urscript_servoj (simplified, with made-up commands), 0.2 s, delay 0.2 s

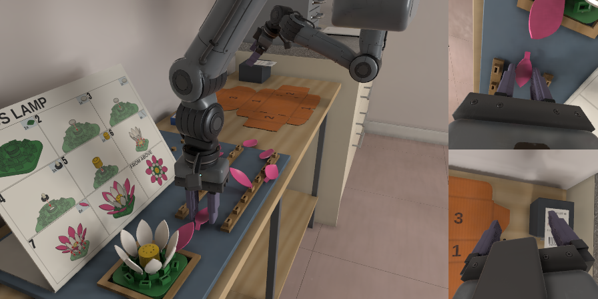R joints -5 3 -1 123 30 -80 -51, 494 -309 133, 60 -11 -79, 27 -90 33, 94. L joints 15 107 -73 110 -31 0 19, 183 586 40, 1 -1 -100, 98 21 0, 31. Torso joints 435. Base. Camera -158 1121 512, 43 -78 -46, -88 -48 0
right: servoj([-0.0821, 0.0545, -0.0251, 2.1466, 0.5218, -1.3933, -0.8901])
right: rq_move(0)
left: servoj([0.2695, 1.8686, -1.2730, 1.9272, -0.5453, -0.0032, 0.3266])
left: rq_move(172)
set_torso([0.435])
set_base([0.000, 0.000, 0.0000])

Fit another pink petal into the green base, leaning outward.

right: servoj([-0.0832, 0.0545, -0.0251, 2.1473, 0.5219, -1.3932, -0.8902])
left: servoj([0.3410, 1.9595, -1.4483, 1.9312, -0.3234, 0.2098, 0.6302])
left: rq_move(178)
set_base([0.000, 0.000, 0.0002])
